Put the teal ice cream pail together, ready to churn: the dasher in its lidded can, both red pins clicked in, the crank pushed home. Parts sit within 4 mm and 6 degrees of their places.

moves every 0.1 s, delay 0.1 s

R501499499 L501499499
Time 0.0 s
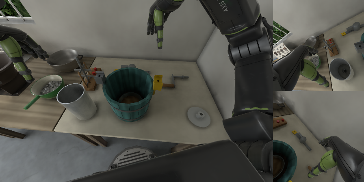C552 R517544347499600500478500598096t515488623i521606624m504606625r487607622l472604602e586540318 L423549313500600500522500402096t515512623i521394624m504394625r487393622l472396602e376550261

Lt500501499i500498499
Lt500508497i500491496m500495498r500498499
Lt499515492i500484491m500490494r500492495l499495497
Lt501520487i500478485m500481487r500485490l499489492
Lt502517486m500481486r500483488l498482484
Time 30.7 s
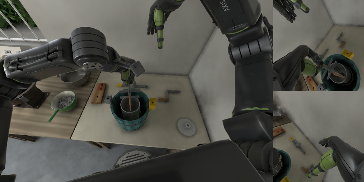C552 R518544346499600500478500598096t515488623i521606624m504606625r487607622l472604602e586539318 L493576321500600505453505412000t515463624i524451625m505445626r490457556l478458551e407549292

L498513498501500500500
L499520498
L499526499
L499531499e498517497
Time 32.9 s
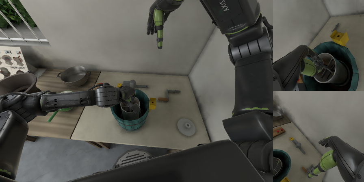C552 R517544347499600500478500598096t515488623i521606624m504606625r487607622l472604602e585540318 L493615321501600507453507412000t515463624i524452625m505445625r490457556l478458551e403574287

R478520512e494496502 L499499499t500504500i501493501m500496500
R473525515e487503506 L499497499t500511500i501485500m500490499r500501502l500501501
R470528517501500500500e481509509 L499494499t500513500i501482500m501486499r500503504l501502505
R469530518 L500486499t500507500i500486499m501490499r500501505l500501504
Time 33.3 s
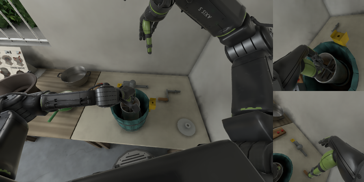C552 R508553352500600499478501598096t515488623i521606624m504606625r487607622l472604602e582539319 L493615321501600507453506412011t515468624i524445626m505440625r490457556l478458551e403573287

R469529517 L500479498i499493500m501496500r500501503l501502504
R472526515 L500476498r500500502l500501504
R475523513 L500476499r500500502l501501504
R483516509501500500500 L501482499i500501500r500500502
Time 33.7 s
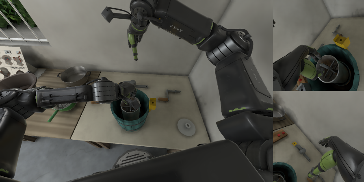C552 R495567360500600499478501598096t515488623i521606624m504606625r487607622l472604602e572544323 L493607321501600507453506412029t515475624i524431625m506431625r490459561l479461556e403569288

R490510505 L501488499r500500502
R496503501 Lr500500502l500500501
R499500499 L500498499r500500502
Lr500500502
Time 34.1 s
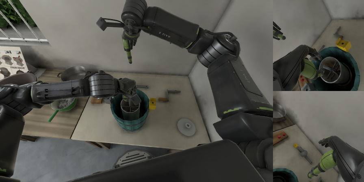C552 R490572363500600500478500598096t515488623i521606624m504606625r487607622l472604602e568546324 L493602321501600507453506412029t515475624i524432625m506431625r490459564l479461559e404566289

hold
L500499499r500501501
Le499496500
hold
hold
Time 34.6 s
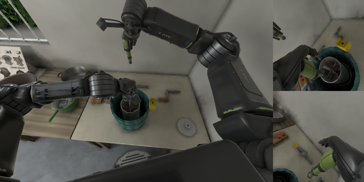C552 R490572364500600500478500598096t515488623i521606624m504606625r487607622l472604602e568546324 L493602321501600507453506412029t515475624i524432625m506431625r490460566l479461559e404566289

B500500498
B498502492
B497504482
B495506473
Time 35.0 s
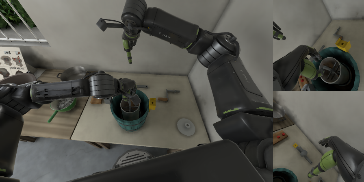C552 R490572363500600500478500598096t515488623i521606624m504606625r487607622l472604602e568546324 L493602321501600507453506412029t515475624i524432625m506431625r490460566l479461559e404566288

B493508464
B492509456
B491511449
B490513442
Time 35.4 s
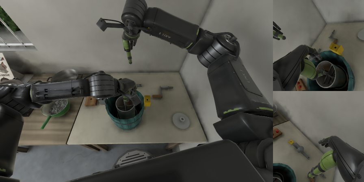C552 R490572363500600500478500598096t515488623i521606624m504606625r487607622l472604602e568546324 L493602320501600507453506412029t515475624i524432625m506431625r490460566l479461559e404566289

B489514435
B488515430
B487516427
B486517423
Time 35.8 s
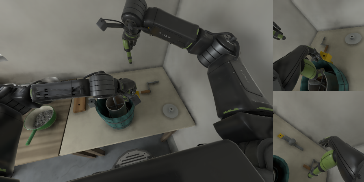C552 R490572363500600500478500598096t515488623i521606624m504606625r487607622l472604602e568546324 L493602320501600507453506412029t515475624i524432625m506431625r490460566l479461559e404566289

B486517421
B486518419
B487518420
B487517422
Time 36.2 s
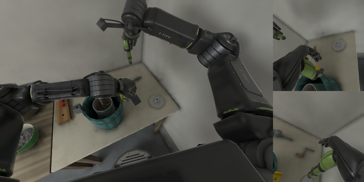C552 R489572363500600500478500598096t515488623i521606624m504606625r487607622l472604602e567546324 L493602321501600507453506412029t515475624i524432625m506431625r490460566l479461559e403566289

B487516425
B487516428
B488515432
B489514437
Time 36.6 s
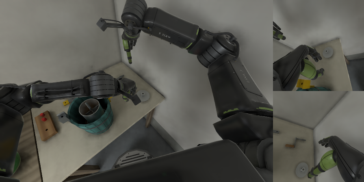C552 R489572364500600500478500598096t515488623i521606624m504606625r487607622l472604602e568546324 L493602321501600507453506412029t515475624i524432625m506431625r490460566l479461559e404566289

B490512443
B491510451
B492509458
B494508465
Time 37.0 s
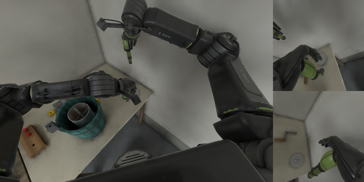C552 R490572364500600500478500598096t515488623i521606624m504606625r487607622l472604602e568546324 L493602321501600507453506412029t515475624i524432625m506431625r490460566l479461559e404566289

B496505475
B497503485
B498502493
hold
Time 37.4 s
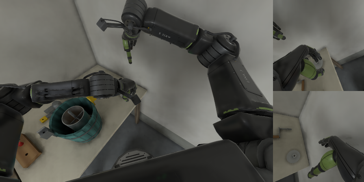C552 R490572364500600500478500598096t515488623i521606624m504606625r487607622l472604602e568546324 L493602321501600507453506412029t515475624i524432625m506431625r490460566l479461559e404566289

hold
L499502503500498500500t500506500i500494500m500494500
L497507508500496500500t500513500i500487500m500487500
L495514516499494500500
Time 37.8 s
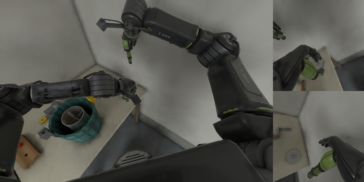C552 R490572364500600500478500598096t515488623i521606624m504606625r487607622l472604602e568546324 L493603321501600507454506411031t515476624i524431625m506430625r490460566l479461559e404566289

L493521524499491500500m500493500
L491526531499488500500
L490528535499487500500
L489529535499487500500e510512502
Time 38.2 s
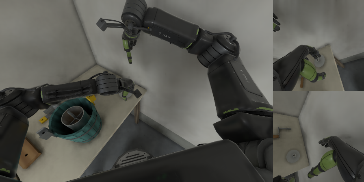C552 R490572364500600500478500598096t515488623i521606624m504606625r487607622l472604602e568546324 L490612332500600505467505406054t515488624i524419625m506419625r490460566l479461559e405571289

L490529535500486500500e511511503
L489530536500486500500
L489530536500486500500
L489529535500486500500
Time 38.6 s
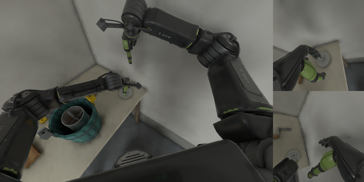C552 R490572363500600500478500598096t515488623i521606624m504606625r487607622l472604602e568546324 L485625348500600503487503401054t515488624i524419625m506419625r490460566l479461559e411577290

L490528535500487500500
L490528535500487500500
L490529534500487499500e529509507
L491528530500488499500e529507506
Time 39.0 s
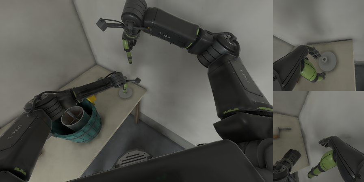C552 R490572363500600500478500598096t515488623i521606624m504606625r487607622l472604602e568546324 L481638364499600501507501400054t515488624i524419625m506419625r490460566l479461559e420582292

L493524523500491500500
L496517513501494500500
L498510506501497500500
L499505501
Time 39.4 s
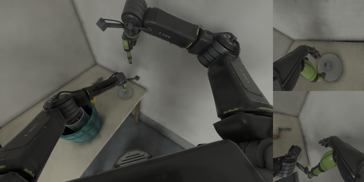C552 R490572363500600500478500598096t515488623i521606624m504606625r487607622l472604602e567546324 L478650375500600500521500402054t515488624i524419625m506419625r490460566l479461559e431585293

hold
hold
hold
L501501499
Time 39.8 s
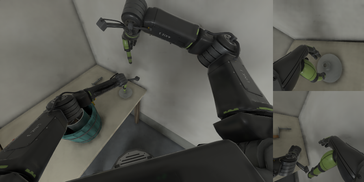C552 R490572363500600500478500598096t515488623i521606624m504606625r487607622l472604602e568546324 L478651375500600500522500402054t515488624i524419625m506419625r490460566l479461559e432586293

L502504499
L503509499
L503513499
L501515499
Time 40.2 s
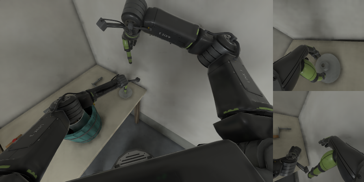C552 R490572363500600500478500598096t515488623i521606624m504606625r487607622l472604602e568546324 L479655375500600500522500402054t515488624i524419625m506419625r490460566l479461559e434587293

L500514499
L500511498
L500506498
L500502498
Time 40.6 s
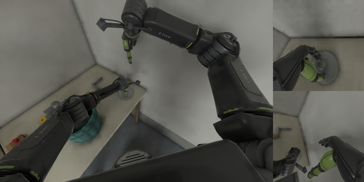C552 R490572363500600500478500598096t515488623i521606624m504606625r487607622l472604602e568546324 L479661375500600500522500402054t515488624i524419625m506419625r490460566l479461559e438590292

hold
L499499499
hold
Lt500493500i500506500m500506500
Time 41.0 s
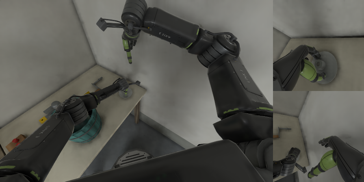C552 R490572363500600500478500598096t515488623i521606624m504606625r487607622l472604602e568546324 L479661376500600500522500402054t515488624i524419625m506419625r490460566l479461559e438590292

Lt500487500i500512500m500512500
Li500512500m500512500
Lt500489500i500511500m500512500
Lt500491500i500510500m500511500
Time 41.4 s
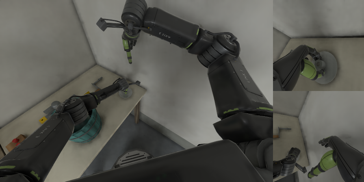C552 R490572363500600500478500598096t515488623i521606624m504606625r487607622l472604602e568546324 L479661376500600500522500402032t515477624i524431625m506430625r490460566l479461559e438590292

Lt500503500i500504500m500505500
Lt501498499i499501500m500501499
Lt501488497i499503499m500503498r500500498l500500498
Lt502478494i499506498m500506497r500500497l501500497
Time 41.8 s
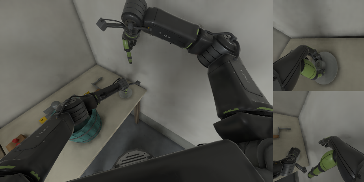C552 R490572363500600500478500598096t515488623i521606624m504606625r487607622l472604602e568546324 L479661376500600500522500402027t515477624i524435625m506435625r490460566l479461559e438590292

Lt502478494i499508497m499509496
Lt502479494i499511497m499511496r500500497l501499497
Lr500500497
Ll501499498
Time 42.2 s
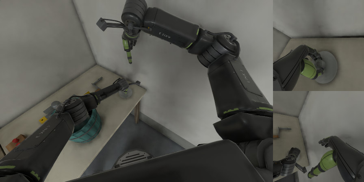C552 R490572363500600500478500598096t515488623i521606624m504606625r487607622l472604602e568546324 L479661376500600500522500402023t515473624i524435625m506435625r490460562l479461556e438590292

L499498498r500500497l500500498
hold
Lr500499497l500500498
hold
hold
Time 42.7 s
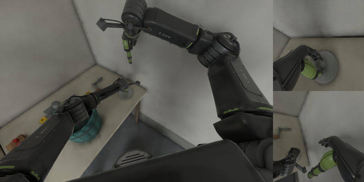C552 R490572363500600500478500598096t515488623i521606624m504606625r487607622l472604602e568546324 L479661375500600500522500402023t515473624i525435625m505435625r490460558l479460553e438590292

L499494499t501479494r499499499l500499499
L498488498
L496479495500502500500
L493471491500504500500r500499499l500499499e474487502
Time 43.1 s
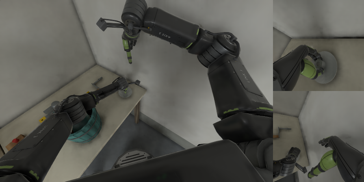C552 R490572363500600500478500598096t515488623i521606624m504606625r487607622l472604602e568546324 L479658375500600500522500402023t515473624i525435625m505435625r490459557l478459552e437590292

L489463486500508499500e463483500
L485459481500511499500e457483495
L482457478500512500500e456480492
L481457477500513500500
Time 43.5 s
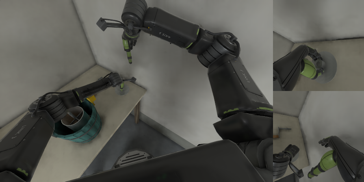C552 R490572363500600500478500598096t515488623i521606624m504606625r487607622l472604602e568546324 L474642369500600501509501400023t515473624i525435625m505435625r490458556l478458551e421584291

L480456476499514500500
L481456476499514499500
L481456476499514499500
L481456476500514500500
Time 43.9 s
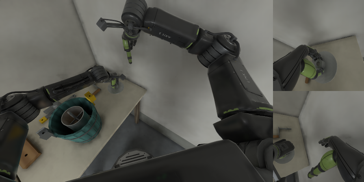C552 R490572363500600500478500598096t515488623i521606624m504606625r487607622l472604602e568546324 L465624359500600501488501401023t515473624i525435625m505435625r490458556l478458551e403575286

L481456477500513500500
L481457477499513500500e474476481
L481459476499515500500t502480494i497511496m501510496r500499500e475476479
L479463474500516500500
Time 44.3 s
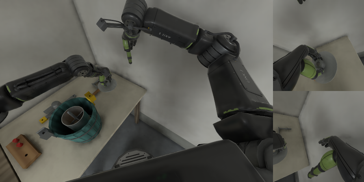C552 R490572363500600500478500598096t515488623i521606624m504606625r487607622l472604602e568546324 L456606349500600501468500405023t515473624i525435625m505435625r490458556l478458551e390565277

L476472470500517500500
L473481466500519499500
L469489463500522499500
L467495461499523500500
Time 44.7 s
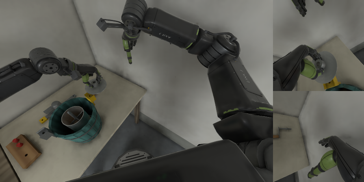C552 R490572363500600500478500598096t515488623i521606624m504606625r487607622l472604602e568546324 L445596335500600501443501418023t515473624i524435625m506435625r490457556l478458551e378559264

L467497460499523500500
L469497461500523500500
L468498460500524500500
L469499461500523500500
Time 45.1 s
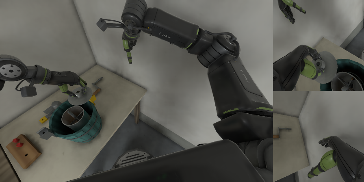C552 R490572364500600500478500598096t515488623i521606624m504606625r487607622l472604602e568546324 L431596318500600501418500442023t515473624i524435625m506435625r490457556l478458551e370559245

L473503467499520500500
L479507474499516500500
L487508483499510500500
L494507492499505500500
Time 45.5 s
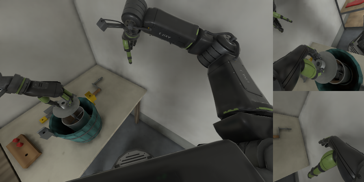C552 R490572364500600500478500598096t515488623i521606624m504606625r487607622l472604602e568546325 L419598306500600501406500467023t515473624i524435625m506435625r490457556l478458551e368558232

L499503497
hold
hold
hold
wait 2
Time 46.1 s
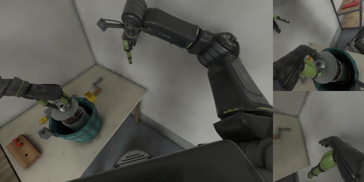C552 R490572364500600500478500598096t515488623i521606624m504606625r487607622l472604602e568546324 L418600304500600500405500469023t515473624i524435625m506435625r490457556l478458551e368558230

L502499500
hold
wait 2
L502499499
L502500499501500500500
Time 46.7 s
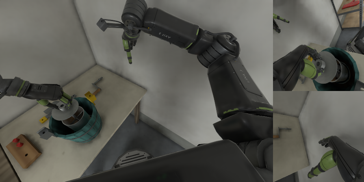C552 R490572364500600500478500598096t515488623i521606624m504606625r487607622l472604602e568546324 L419600305500600500405500469023t515473624i524435625m506435625r490457556l478458551e368558230

L501501499
L501501499
L501502499501500501500
L501503498
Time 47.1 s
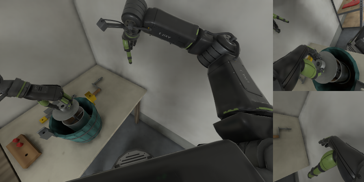C552 R490572364500600500478500598096t515488623i521606624m504606625r487607622l472604602e568546324 L419601305500600501405500469023t515473624i524435625m506435625r490457556l478458551e368558230

L501506498
L501509499
L501511499
L501513499
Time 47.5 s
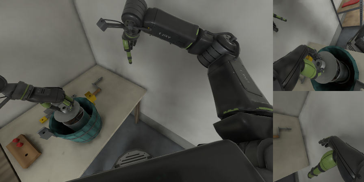C552 R490572364500600500478500598096t515488623i521606624m504606625r487607622l472604602e568546324 L419605304500600501405500470023t515473624i524435625m506435625r490457556l478458551e368559229

L501515499
L501517499
L501515499
L501512499
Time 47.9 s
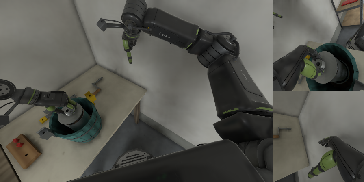C552 R490572364500600500478500598096t515488623i521606624m504606625r487607622l472604602e568546324 L418612304500600501405500470023t515473624i524435625m506435625r490457556l478458551e368561229

L502509499
L502507499
L501504499
L501501499
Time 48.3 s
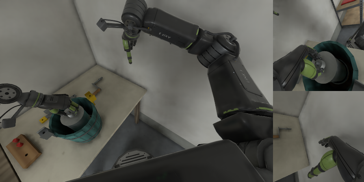C552 R490572364500600500478500598096t515488623i521606624m504606625r487607622l472604602e568546324 L419617304500600501405500470023t515473624i524435625m506435625r490457556l478458551e368562229

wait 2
Lt501490498i499505499m500505499
L502497499t501500500i500500501m500501500
Lt500502500i500498500m500498500
L501497500t500504500i500496500m500496500
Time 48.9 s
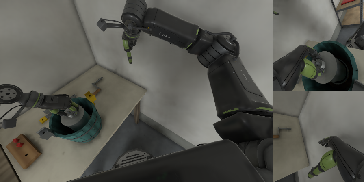C552 R490572364500600500478500598096t515488623i521606624m504606625r487607622l472604602e568546324 L419617304500600501405500470025t515474624i524434626m506434626r490457556l478458551e368562229

L501495500t500509499i500489499m500488499r500501502l500501501
L501492499t500511500i500487500m500487500r500502504l501503503
L501485499t500507500i500491500m500492500r500501503l501502505
L501478499500499500500t500502500i500497500r500501506e499492500
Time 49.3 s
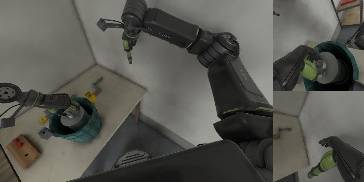C552 R490572364500600500478500598096t515488623i521606624m504606625r487607622l472604602e568546324 L419615304500600501405500470043t515482624i524425625m506424625r490458558l478460552e368562229

L499476501500497500500l500500502
L495479503500494500500r500501505l500500502
L488487506500487500500r500500502
L481496510500481500500r500500502l500500502
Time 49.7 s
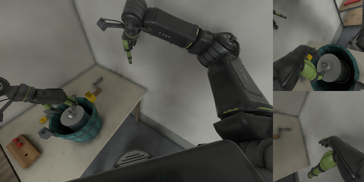C552 R490572364500600500478500598096t515488623i521606624m504606625r487607622l472604602e568546324 L417606305500600501406500465048t515485624i524422625m506422625r490459564l478461556e367558228

L477503512500477500500
L476506513500474500500l500500502
L476507513500473500500
L475507513500473500500
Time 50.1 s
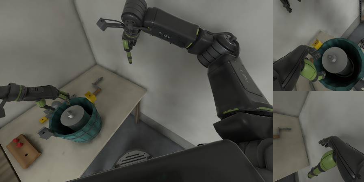C552 R490572364500600500478500598096t515488623i521606624m504606625r487607622l472604602e568546324 L408607311500600501423500436048t515485624i524422625m506422625r490459566l478461558e367557224

L475507514500474500500l501500501
L475507514500474501500
L475508514500474501500
L476509514501473500500
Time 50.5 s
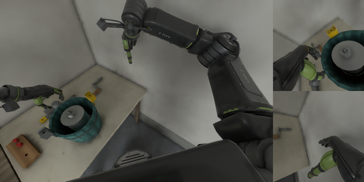C552 R490572364500600500478500598096t515488623i521606624m504606625r487607622l472604602e568546324 L396610317500600500455500411048t515485624i524422625m506422625r490459566l479461560e367557222

L476511513501473500500
L476514513500474500500
L475519513500474500500
L475522513500474501500e501506515
